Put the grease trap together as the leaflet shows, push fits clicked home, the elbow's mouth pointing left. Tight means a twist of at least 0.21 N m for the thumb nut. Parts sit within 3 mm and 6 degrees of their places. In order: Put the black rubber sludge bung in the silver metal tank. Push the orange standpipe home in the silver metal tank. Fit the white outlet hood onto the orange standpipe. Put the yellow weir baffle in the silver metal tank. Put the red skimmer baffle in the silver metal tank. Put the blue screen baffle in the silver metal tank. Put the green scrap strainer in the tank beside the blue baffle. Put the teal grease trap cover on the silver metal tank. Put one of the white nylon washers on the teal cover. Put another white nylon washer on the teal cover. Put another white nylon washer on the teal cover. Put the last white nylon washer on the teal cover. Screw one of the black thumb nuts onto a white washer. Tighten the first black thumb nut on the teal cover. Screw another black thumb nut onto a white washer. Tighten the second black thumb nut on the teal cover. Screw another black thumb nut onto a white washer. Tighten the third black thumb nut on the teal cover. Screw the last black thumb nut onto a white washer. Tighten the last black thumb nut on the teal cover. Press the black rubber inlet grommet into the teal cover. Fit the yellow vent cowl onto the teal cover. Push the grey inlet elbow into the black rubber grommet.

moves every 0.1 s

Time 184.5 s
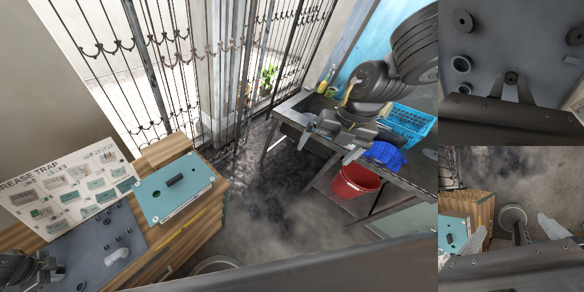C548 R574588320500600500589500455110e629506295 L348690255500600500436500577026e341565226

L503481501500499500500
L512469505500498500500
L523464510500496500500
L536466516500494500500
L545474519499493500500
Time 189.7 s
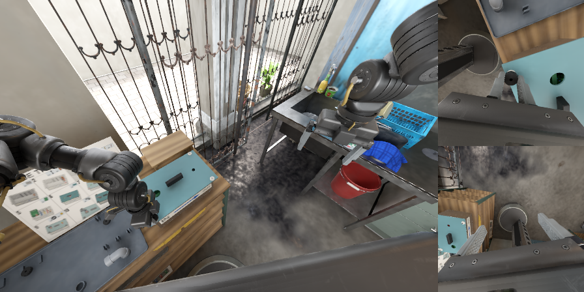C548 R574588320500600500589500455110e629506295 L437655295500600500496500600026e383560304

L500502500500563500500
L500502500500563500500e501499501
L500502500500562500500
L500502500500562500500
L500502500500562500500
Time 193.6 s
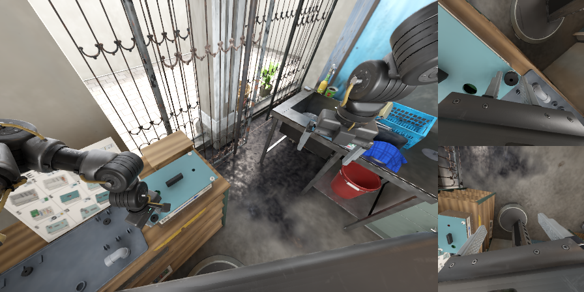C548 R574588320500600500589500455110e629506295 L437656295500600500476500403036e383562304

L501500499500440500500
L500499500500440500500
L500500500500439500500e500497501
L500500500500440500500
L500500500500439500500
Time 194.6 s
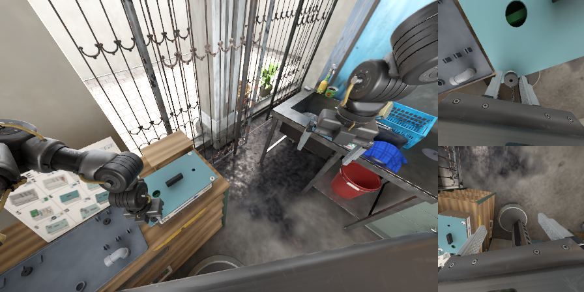C548 R574588320500600500589500455110e629506295 L437656294500600500598500520036e383562304

L500500500500440500500
L500500500500438500500
L500500500500439500500e501499501
L500500500500439500500
L500500500500439500500
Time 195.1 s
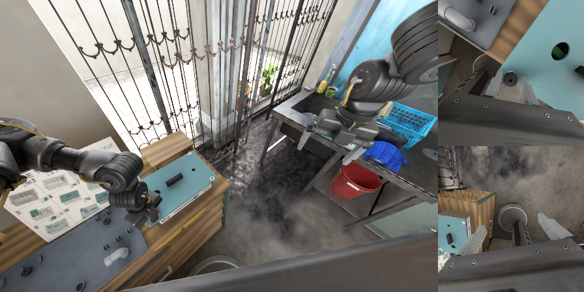C548 R574588320500600500589500455110e629506295 L437656295500600500535500594036e383561304

L500500499500440500500
L500500499500439500500e500499501
L500500500500439500500
L500499500500443500500
L500500500499461500500
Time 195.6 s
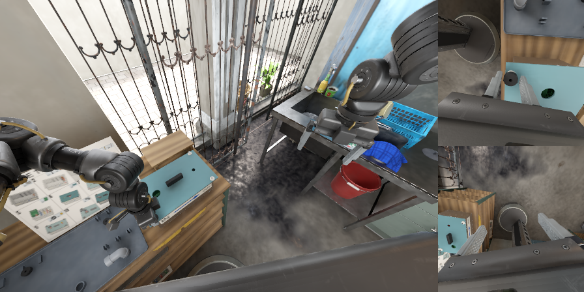C548 R574588320500600500589500455110e629506295 L437656295500600500441499581036e384562304

hold
hold
hold
L500499500501503500463
L500499500501509500500
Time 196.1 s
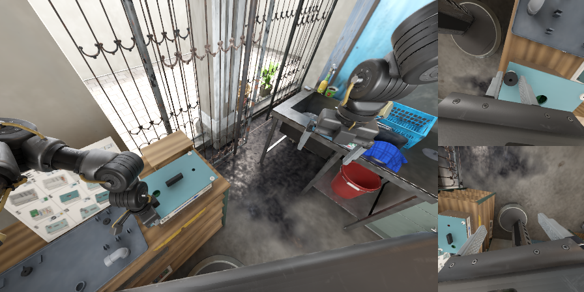C548 R574588320500600500589500455110e629506295 L438656295500600500431500572027e383562304

L500500500500527500500e501497501
L500500500500546500500
L499500500500558500500
L499500500500561500500
L499500500500560500500e501498500
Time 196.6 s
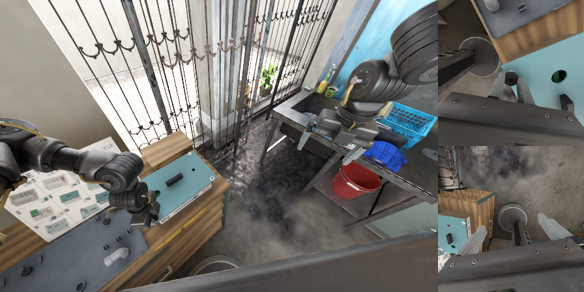C548 R574588320500600500589500455110e629506295 L437656294500600500503500600025e383562304

L499500500500561500500
L499500500500560500500
L499500500500561500500
L499500501500561500500
L499500501500561500500e503499500
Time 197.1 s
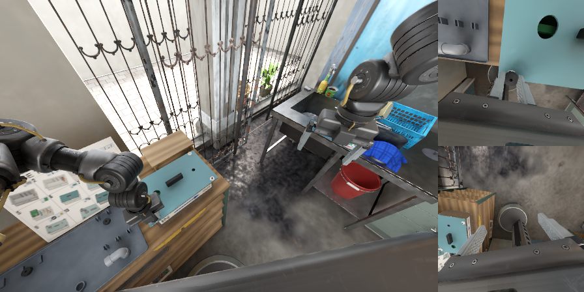C548 R574588320500600500589500455110e629506295 L437656294500600500586500550025e383562304

L500500501500561500500
L500500501500560500500
L500500501501560500500
L500500501501561500500e502498501
L500501501501561500500
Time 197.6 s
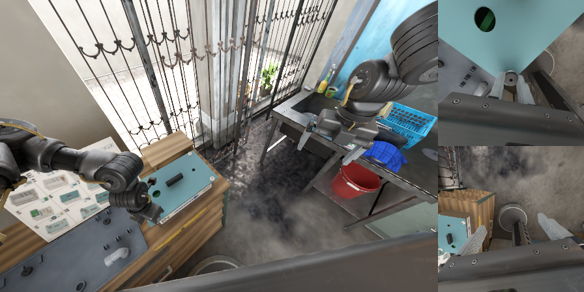C548 R574588320500600500589500455110e629506295 L438656294500600500589500454025e383562304

L500501501501561500500
L500501501500561500500
L500501501500561500500
L500501501501560500500e501498501
L500501500501558500500
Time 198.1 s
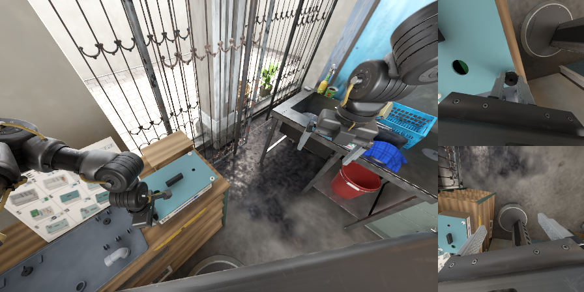C548 R574588320500600500589500455110e629506295 L437656295500600500508500400025e383562304

L500501500500546500500
L500501500500532500500
L500501500500523500500
L500501500500521500500
L500501500500520500500
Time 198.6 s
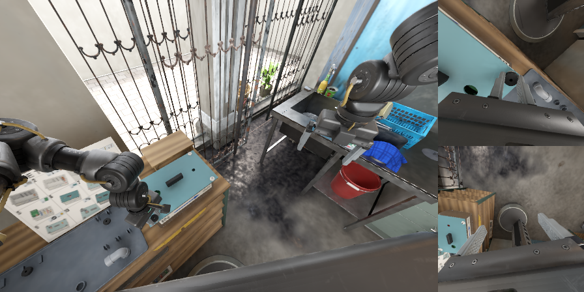C548 R574588320500600500589500455110e629506295 L437656295500600500459500409025e383562304

L500501500500522500500
L500501500500535500500
L500501500500549500500
L500501500500558500500e500499501
L500501500500556500500
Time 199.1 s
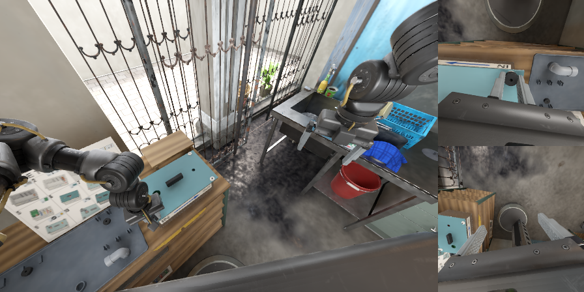C548 R574588320500600500589500455110e629506295 L437656295500600500410500457025e383562304

L500501500500539500500
L500501500500518500500
hold
hold
L500501500500497500511
